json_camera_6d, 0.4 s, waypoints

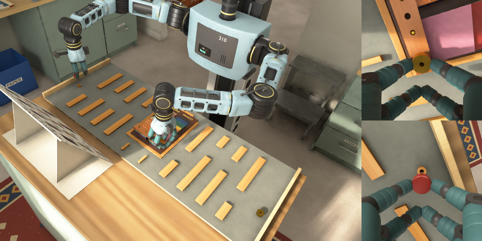R -449 -212 1264, -7 70 71, -44 -66 61, 18, tips 18 -17 131, 19 17 131, -19 6 127, -19 -6 127. L -65 78 1036, -6 70 71, 82 -37 43, 17, tips 19 16 130, 19 -17 131, -19 -6 127, -19 6 127. Base. Camera 862, 6 -70 -71
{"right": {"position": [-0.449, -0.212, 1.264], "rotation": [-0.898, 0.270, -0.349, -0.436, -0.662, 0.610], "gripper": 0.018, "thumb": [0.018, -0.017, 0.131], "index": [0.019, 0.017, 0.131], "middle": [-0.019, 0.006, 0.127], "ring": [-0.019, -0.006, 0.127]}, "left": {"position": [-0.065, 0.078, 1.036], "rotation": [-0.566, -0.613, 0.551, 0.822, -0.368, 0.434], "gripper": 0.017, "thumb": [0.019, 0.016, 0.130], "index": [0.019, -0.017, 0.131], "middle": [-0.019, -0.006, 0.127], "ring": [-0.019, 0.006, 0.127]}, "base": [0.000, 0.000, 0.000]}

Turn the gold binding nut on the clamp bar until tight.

{"right": {"position": [-0.449, -0.212, 1.264], "rotation": [-0.892, 0.280, -0.356, -0.448, -0.653, 0.610], "gripper": 0.004, "thumb": [0.018, -0.007, 0.128], "index": [0.019, 0.000, 0.124], "middle": [-0.019, 0.001, 0.125], "ring": [-0.019, -0.002, 0.125]}, "left": {"position": [-0.074, 0.079, 1.034], "rotation": [-0.147, -0.713, 0.686, 0.987, -0.063, 0.146], "gripper": 0.002, "thumb": [0.019, 0.007, 0.126], "index": [0.018, 0.001, 0.124], "middle": [-0.019, -0.001, 0.125], "ring": [-0.019, 0.001, 0.125]}, "base": [0.000, 0.000, 0.000]}
